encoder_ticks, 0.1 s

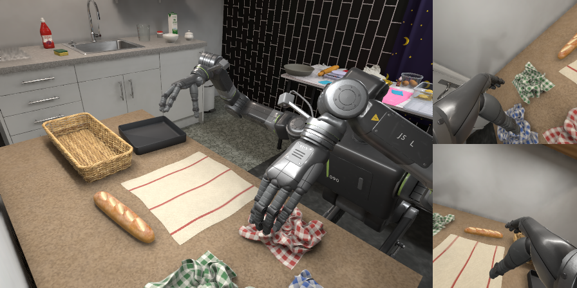R joints 78 87 -10 104 96 -74 29, 507 -426 237, 39 35 -85, 92 -10 38, 96, tips 15 -12 123, 21 106 124, 4 106 125, -13 107 122, -28 104 102. L joints 141 21 -80 79 83 -97 57, 601 67 242, 0 0 -100, -100 0 0, 96, tips 15 12 123, 21 -106 124, 4 -106 125, -13 -107 122, -28 -104 102. Torso joints 83. Base. Camera 949 300 603, -55 -67 -50, -79 62 4
2933,3034,1933,3228,3138,1206,2374,96,15,-12,123,21,106,124,4,106,125,-13,107,122,-28,104,102,3658,2291,1140,2944,2997,943,2692,96,15,12,123,21,-106,124,4,-106,125,-13,-107,122,-28,-104,102,83,0,0,2048

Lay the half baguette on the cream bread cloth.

3091,2919,1792,3142,3081,1193,2306,96,15,-12,123,21,106,124,4,106,125,-13,107,122,-28,104,102,3658,2291,1142,2944,2997,942,2692,96,15,12,123,21,-106,124,4,-106,125,-13,-107,122,-28,-104,102,82,0,0,2048
